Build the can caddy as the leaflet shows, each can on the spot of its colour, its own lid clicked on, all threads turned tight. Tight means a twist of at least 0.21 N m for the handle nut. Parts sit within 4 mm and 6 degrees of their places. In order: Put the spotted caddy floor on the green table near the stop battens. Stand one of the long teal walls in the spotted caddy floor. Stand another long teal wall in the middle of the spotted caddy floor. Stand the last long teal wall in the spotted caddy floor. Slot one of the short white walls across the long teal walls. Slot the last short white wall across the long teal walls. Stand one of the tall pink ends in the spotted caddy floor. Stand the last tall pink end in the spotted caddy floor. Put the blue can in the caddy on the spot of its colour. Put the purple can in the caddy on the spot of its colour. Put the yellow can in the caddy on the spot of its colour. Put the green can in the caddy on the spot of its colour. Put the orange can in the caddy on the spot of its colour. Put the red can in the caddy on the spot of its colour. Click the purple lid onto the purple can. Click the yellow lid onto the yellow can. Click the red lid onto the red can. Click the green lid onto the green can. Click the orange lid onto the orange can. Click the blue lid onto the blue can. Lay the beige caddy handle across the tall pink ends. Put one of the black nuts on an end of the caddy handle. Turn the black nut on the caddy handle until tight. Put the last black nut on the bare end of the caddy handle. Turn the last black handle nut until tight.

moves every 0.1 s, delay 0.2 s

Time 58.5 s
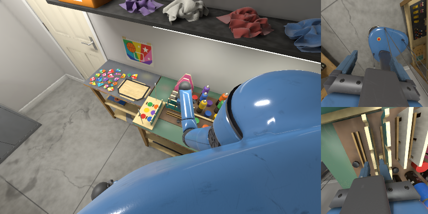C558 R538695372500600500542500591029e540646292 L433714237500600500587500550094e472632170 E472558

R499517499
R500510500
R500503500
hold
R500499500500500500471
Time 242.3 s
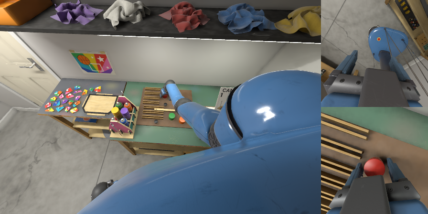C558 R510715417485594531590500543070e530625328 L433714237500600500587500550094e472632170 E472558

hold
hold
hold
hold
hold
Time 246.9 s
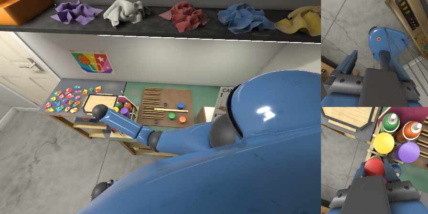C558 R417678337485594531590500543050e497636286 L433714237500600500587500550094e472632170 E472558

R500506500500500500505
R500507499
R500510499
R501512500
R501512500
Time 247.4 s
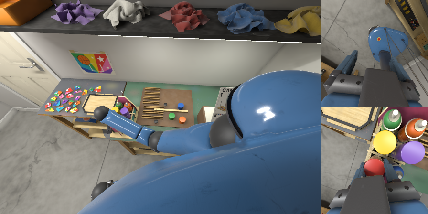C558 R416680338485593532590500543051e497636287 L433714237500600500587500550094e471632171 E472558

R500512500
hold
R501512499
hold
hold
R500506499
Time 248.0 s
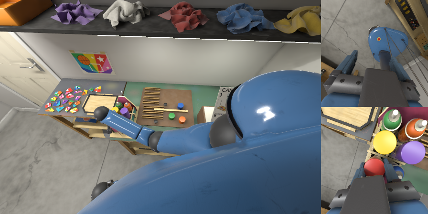C558 R416680338484593532590500543051e497636287 L433714237500600500587500550094e471632171 E472558

R501501498498500499512
R501500499
hold
hold
R500497499
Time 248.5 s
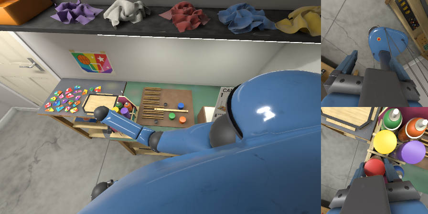C558 R417680337485594531590500543061e498637286 L434714236500600500587500550094e472632170 E472558

R500490499
R500481500
R502471501
R506465502
R519472504500502500500
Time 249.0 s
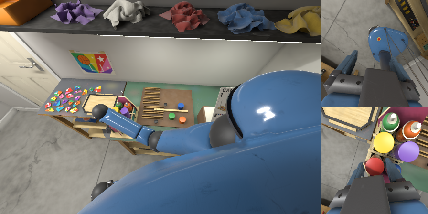C558 R417674337485594531590500543063e497636286 L433714237500600500587500550094e472632170 E472558

R533483507499503499507
R544496510499504499500
R550507511498506499500
R552514512498508499500
R551516512498508499500
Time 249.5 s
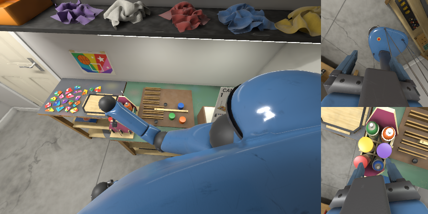C558 R436665341487595530593501537063e507641286 L433714237500600500587500550094e472632170 E472558

R549518511497508498500
R549519510497508498500
R549519510498508499500
R549518511498508499500
R550518511497508499500
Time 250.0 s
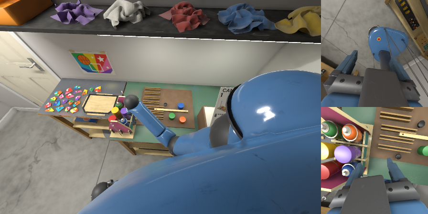C558 R462674347493596527597500524070e521646283 L434714237500600500587500550094e472632170 E472558

R550518510497508499500
R549518510498508499500
R549518511498508499500
R549518511498508499500
R549518510498508500500
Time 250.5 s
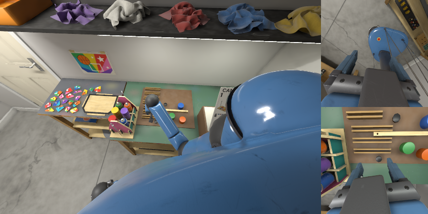C558 R492685353498598522600500507070e535649275 L433714237500600500587500550094e472632170 E472558

R548519510498508500500
R547520511498507499500
R541523509498505499500
R533525507499504500500
R520523505
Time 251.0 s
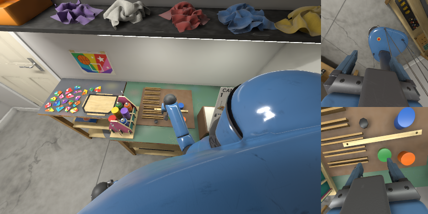C558 R518697358501598518600500494070e539650272 L433714237500600500587500550094e472632170 E472558

R509518502
R503509500500500499500
hold
hold
R499505500
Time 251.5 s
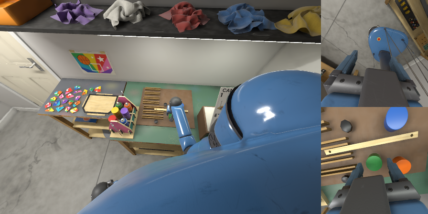C558 R524705359501598517600500492070e540650271 L433714237500600500587500550094e472632170 E472558

R498511500
R498516500
R499519500
R500517500
R500512500
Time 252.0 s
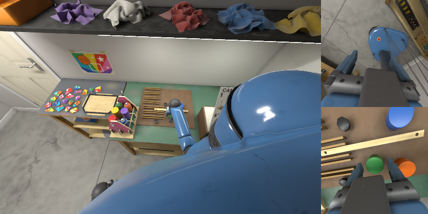C558 R523710359501598517600500492070e540650271 L433714237500600500587500550094e472632170 E472558

R500506500
hold
hold
R500500500500500500476
hold
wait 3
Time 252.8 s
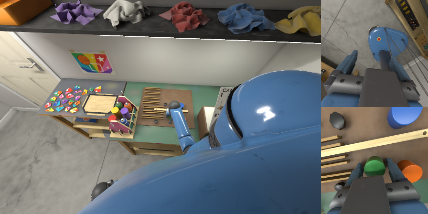C558 R523715359501598517600500492070e540650272 L433714237500600500587500550094e472632170 E472558

hold
hold
hold
R498491500
R494482502501499500500
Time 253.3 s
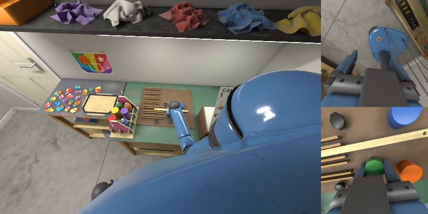C558 R523715360501598517600500492049e540650272 L433714237500600500587500550094e472632170 E472558

R483476507504497501500
R471473510505495502500
R462472512506494502500
R457472512506495503500
R455472510506495503500
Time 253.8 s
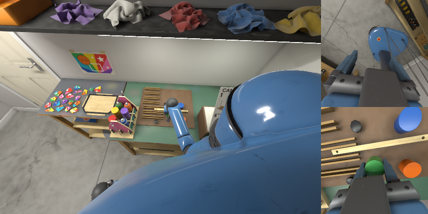C558 R516705362499598522600502496048e539650273 L433714237500600500587500550094e472632170 E472558

R454474508505495503500
R453475506504495504500
R453475504504495504500
R453476502503496504500
R453477500503496504500
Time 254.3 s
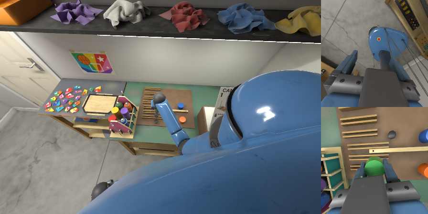C558 R491690367491594532600507507048e533649280 L433714237500600500587500550094e472632170 E472558

R452479499502497504500
R451480498501497503500
R451480497500498503500
R451480496499499503500
R452481495498500502500
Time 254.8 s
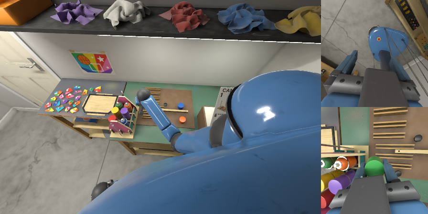C558 R461676368483592536598513514048e520644290 L433714237500600500587500550094e472632170 E472558

R452482495497501501500
R452483496496502499500
R453484498495503497500
R456486501493506495500
R463491505491509493500
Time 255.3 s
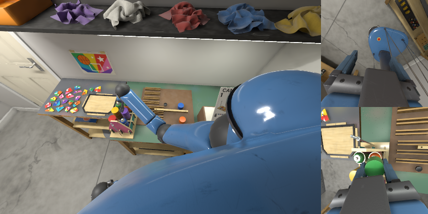C558 R434667366483594531598514511048e500633300 L433714237500600500587500550094e472632170 E472558

R476500509492510492500
R490509509493509492500
R499515507496506495500
R502515504498503498500
R502510501
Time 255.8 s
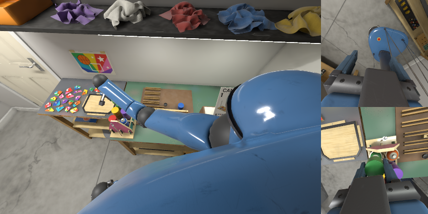C558 R420666369499598519600502495048e484615310 L434714236500600500587500550094e472632170 E472558

hold
hold
hold
R500505500500499500500
R501511500
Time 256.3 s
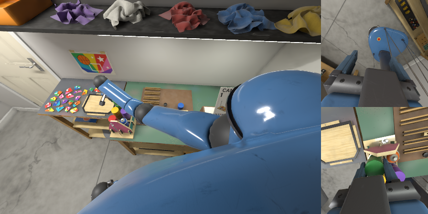C558 R420670370501598517600500492048e483613311 L433714237500600500587500550094e472632170 E472558

R501514501
R500515501
R500514500501500500497
R500512499
R500509499500500500505
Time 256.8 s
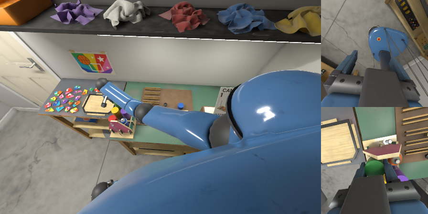C558 R420676370501598517600500493049e482612311 L433714237500600500587500550094e472632170 E472558

R500507500
R500506500
R500507500
R500510500
R501512500
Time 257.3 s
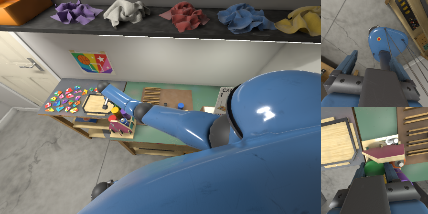C558 R420680370501598518600500493050e482611312 L433714237500600500587500550094e472632170 E472558

R500512500
hold
hold
R500506499
R500501499499500500510
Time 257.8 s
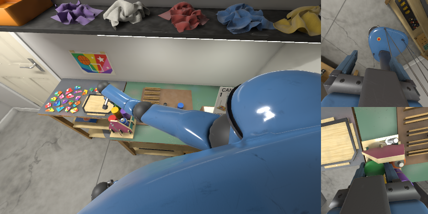C558 R419681371501598518600500493051e480610313 L433714237500600500587500550094e471632171 E472558

R500500499499499500505
hold
hold
R501497499
R500489500
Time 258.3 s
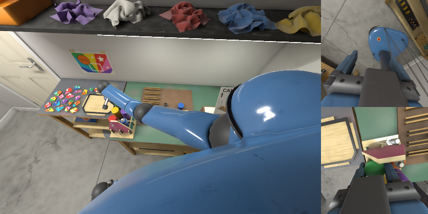C558 R420681370501598518600500494056e482612311 L434714236500600500587500550094e472632170 E472558

R500481500
R502473500
R506469499
R519473497
R534483495499498500514
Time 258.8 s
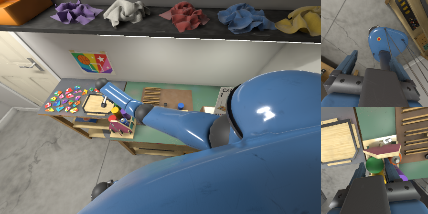C558 R420673370501598518600500494056e483614311 L434714236500600500587500550094e472632170 E472558

R545496494498496500500
R551507493498495500500
R553514493498494499500
R552518493497493499500
R551520492497493499500
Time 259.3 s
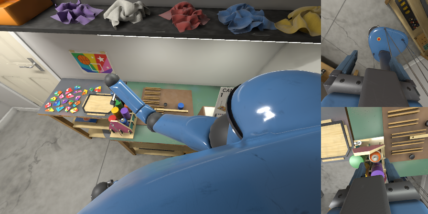C558 R442667366499599516600501500068e501631304 L433714237500600500587500550094e472632170 E472558

R550520492498493499500
R550519492498493499500
R551519492497493499500
R550519493497493499500
R550519493497493499500
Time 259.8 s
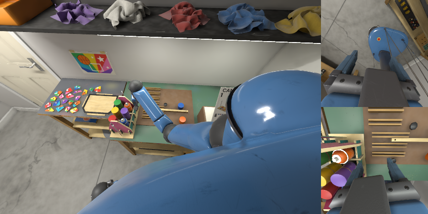C558 R468676362498599512599500513070e517641296 L434714237500600500587500550094e472632170 E472558

R550519493498493499500
R550519492498493499500
R550519492497494499500
R550519493498494499500
R550519493498493499500
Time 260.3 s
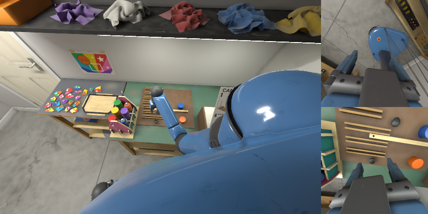C558 R496687358498600506596500526070e532647285 L433714236500600500587500550094e472632170 E472558

R550518493498493498500
R550518493498493498500
R550519493498494499500
R547518493499496499500
R541515494500498499500
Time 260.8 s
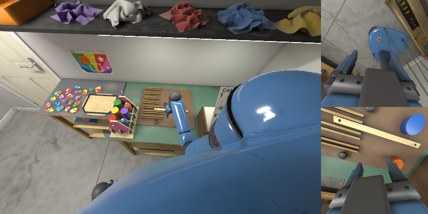C558 R527698353499600501592501540070e540650274 L433714237500600500587500550094e472632170 E472558

R531511495499499499500
R521507498
R510504500
hold
hold
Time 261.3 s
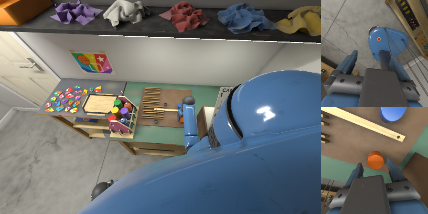C558 R545705351499600500590501543070e541650271 L433714237500600500587500550094e472632170 E472558

hold
R499504499
R499510499
R499516499
R499518500
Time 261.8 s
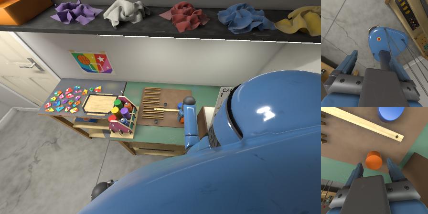C558 R545706350500600500590500543070e541650271 L433714237500600500587500550094e472632170 E472558

R499516500
R500512500
R500506500
hold
hold
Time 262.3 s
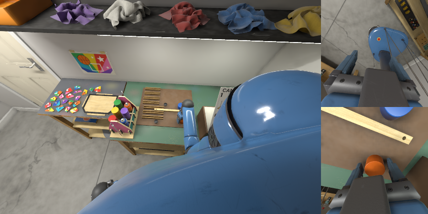C558 R544715350500600500590500543070e541650271 L433714236500600500587500550094e472632170 E472558

R500500500501500500476
hold
hold
hold
hold
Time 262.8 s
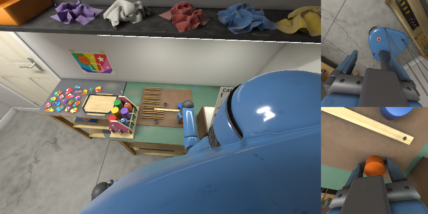C558 R544715350500600501590500543057e541650270 L433714237500600500587500550094e472632170 E472558

hold
hold
hold
R496493500500500500496
R490486501
R477482504
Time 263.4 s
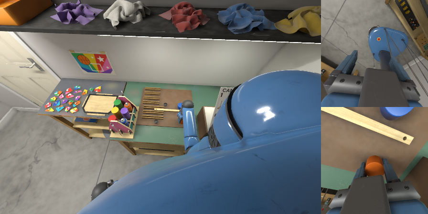C558 R544715350500600501590500543049e541650270 L433714237500600500587500550094e472632170 E472558

R464481506
R456480507
R453479507
R452478507
R452477508
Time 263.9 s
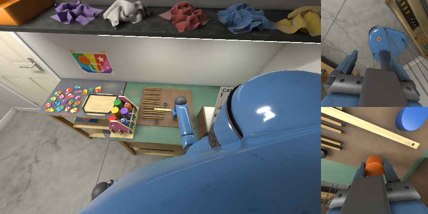C558 R529706353500600501590499543048e540650273 L433714237500600500587500550094e472632170 E472558

R452477508
R452478508
R452478508
R452478507499499500500
R452478507
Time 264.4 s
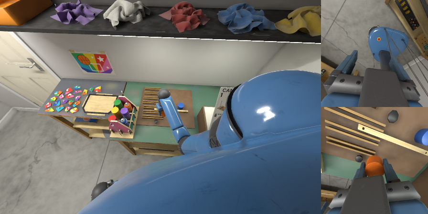C558 R500692358500600501590500543048e531647287 L433714237500600500587500550094e472632170 E472558

R452478508
R453477508
R453477507
R452478507
R452478507
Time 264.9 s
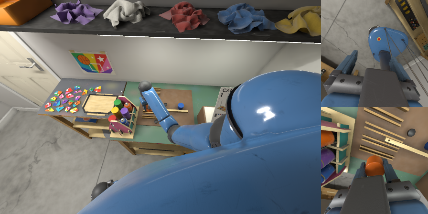C558 R473679362501600500590500544048e516639300 L433714236500600500587500550094e472632170 E472558

R452477508
R453479508
R456486507
R462494505
R475503504
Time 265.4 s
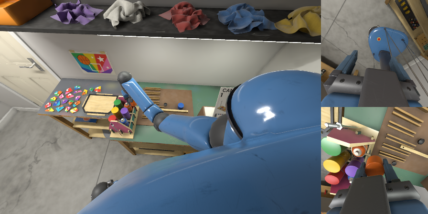C558 R449669366501600500590500544048e501628309 L433714237500600500587500550094e472632170 E472558

R489510502501500501500
R497508501
R500503500
hold
hold
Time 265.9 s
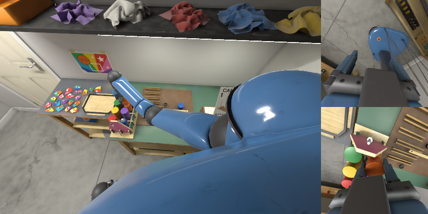C558 R436670368500600500590500544048e493621313 L434714236500600500587500550094e472632170 E472558

R500505500
R500511500
R500514500
R500515501
R500514500
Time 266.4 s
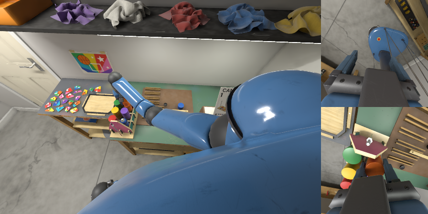C558 R437673368500600500590500544048e494621312 L434714237500600500587500550094e472632170 E472558

R500511500
R500509500
R500507500
R500507500
R500508499
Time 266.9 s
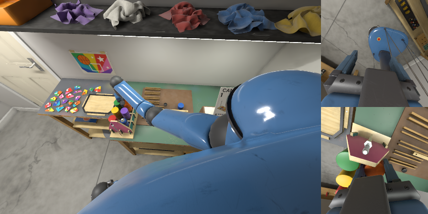C558 R436680368500600500590500544051e494622312 L433714237500600500587500550094e472632170 E472558

R501511500
R501513500
hold
R500513499
hold
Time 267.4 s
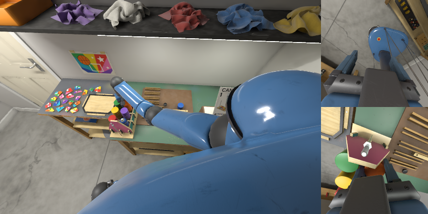C558 R436681369499600501590500544051e493621314 L433714237500600500587500550094e471632171 E472558

hold
R501507499
R501501499499500499510
R501500499499500499505
hold
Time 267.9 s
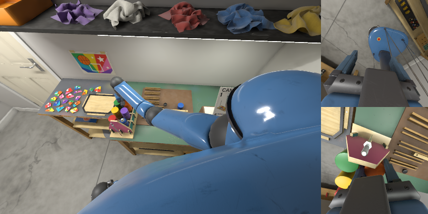C558 R436681368500600501590500544051e494622312 L433714237500600500587500550094e472632170 E472558

hold
hold
hold
R499498500
R500491500
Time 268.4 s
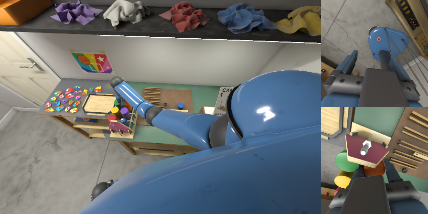C558 R436681368500600500590500544056e494622312 L433714237500600500587500550094e472632171 E472558

R501483500
R503476501
R507474502
R518484507500502500500
R529496512500504500500
